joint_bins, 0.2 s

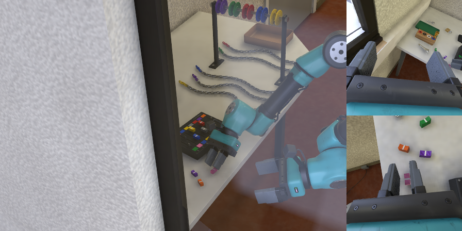R joints -7 76 69 -109 -33 -127, 824 107 41, 26 79 -56, 94 -33 -2, 22. L joints 8 20 130 12 -52 154, 589 407 285, 94 22 -26, 23 -97 0, 94. Camera 344 1429 1261, 34 -74 -58, -93 -36 -8

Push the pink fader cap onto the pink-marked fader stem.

129 132 125 129 128 126 58 128 128 128 128 128 128 255
